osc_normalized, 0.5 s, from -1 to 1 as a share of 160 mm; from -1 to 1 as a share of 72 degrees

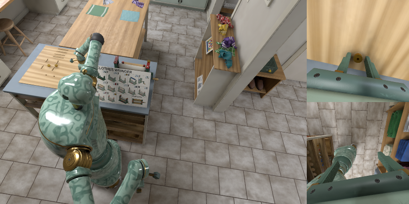R 341 -331 273, 0 0 -100, 0 -100 0, 110. L -50 636 25, 0 -2 -100, 23 97 -2, 40. Base. Camera 320 -474 1219, 14 53 -84, 99 -12 9

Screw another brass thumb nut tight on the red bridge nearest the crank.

[0.000, 0.000, 0.000, 0.000, 0.000, 0.000, -1.00, -0.001, 0.002, 0.000, 0.000, 0.000, 0.000, 0.90, 0.000, 0.000, 0.000]
